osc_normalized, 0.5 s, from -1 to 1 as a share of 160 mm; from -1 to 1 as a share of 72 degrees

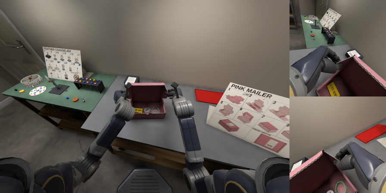R 561 -146 980, 65 50 -58, 61 -79 0, 0, tips 16 40 124, 19 54 125, 4 52 125, -12 50 120, -27 51 109. L 551 112 981, 75 -34 -57, -42 -91 0, 0, tips 16 -41 124, 20 -53 125, 5 -54 124, -12 -50 121, -28 -52 110. Base. Head 0 47. Camera 113 0 1423, 68 0 -73, 0 -100 0

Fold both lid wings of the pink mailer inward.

[-0.036, 0.107, -0.013, -0.001, 0.000, -0.034, 1.00, 0.000, 0.000, 0.000, 0.000, -0.005, -0.009, 0.000, 0.000, 0.000, -0.004, 0.005, 0.006, 0.000, 0.000, 0.000, -0.044, -0.152, -0.017, 0.000, 0.001, -0.004, 1.00, -0.010, 0.004, 0.002, -0.001, -0.006, 0.004, -0.001, -0.010, 0.008, 0.000, 0.000, 0.000, 0.000, 0.000, 0.000, 0.000, 0.000, 0.000, 0.000, 0.000]
